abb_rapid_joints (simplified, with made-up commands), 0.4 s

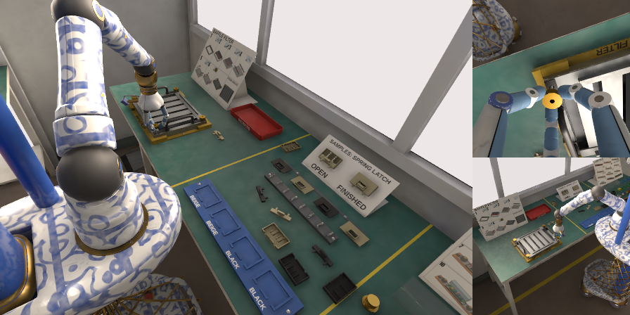R joints -75 45 -20 93 20 45 5, 309 448 66, 1 1 -100, 75 66 1, 20, tips 0 -17 146, 16 9 146, -16 9 146. Torso joints 592. Base. Camera 80 -443 677, 44 61 -66, 84 -54 6
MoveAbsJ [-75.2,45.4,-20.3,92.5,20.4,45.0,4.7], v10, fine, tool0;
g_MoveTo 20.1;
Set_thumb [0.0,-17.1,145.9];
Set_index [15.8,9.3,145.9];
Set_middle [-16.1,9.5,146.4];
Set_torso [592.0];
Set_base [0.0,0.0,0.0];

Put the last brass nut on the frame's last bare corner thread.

MoveAbsJ [-75.0,46.1,-20.0,92.6,20.6,44.2,4.5], v20, fine, tool0;
g_MoveTo 5.3;
Set_thumb [0.0,-6.3,140.8];
Set_index [1.0,2.6,138.7];
Set_middle [-0.3,0.3,137.8];
Set_base [0.0,-0.1,0.0];
